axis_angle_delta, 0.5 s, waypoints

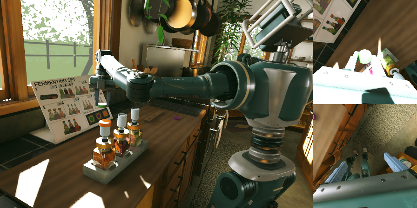R 364 -202 254, 0 0 -100, 0 -100 0, 110. L 403 594 198, 1 1 -100, -37 -93 -1, 39. Base. Camera -475 766 476, 85 -44 -28, -42 -90 11

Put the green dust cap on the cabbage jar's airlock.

right position: 0.0 0.0 0.0
left position: -10.3 -8.4 5.1; rotation: -0.60 0.70 0.39 1.0; gripper: 2.9
base: 0.0 0.0 0.0
